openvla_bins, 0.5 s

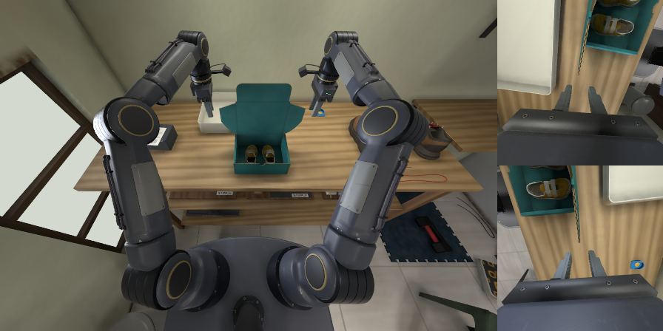R 261 -223 669, -4 58 82, 0 -82 58, 32. L -153 -219 663, 3 58 81, 9 81 -58, 32. Base. Camera 629, 0 -58 -82

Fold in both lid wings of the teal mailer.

128 128 128 128 128 128 75 128 125 130 129 137 139 74 128 128 128
